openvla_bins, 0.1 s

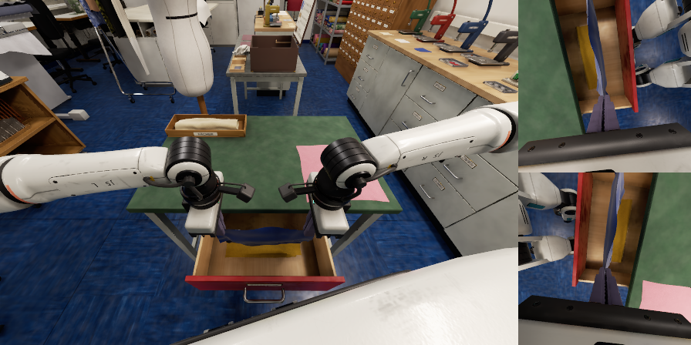R 132 154 459, 0 65 76, 2 -76 65, 2. L -104 152 461, 0 65 76, -1 76 -65, 2. Base. Head -14 49. Camera 1289, 0 -66 -75

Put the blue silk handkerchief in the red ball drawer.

128 132 132 130 128 127 0 129 131 132 129 128 128 0 128 128 128 128 128
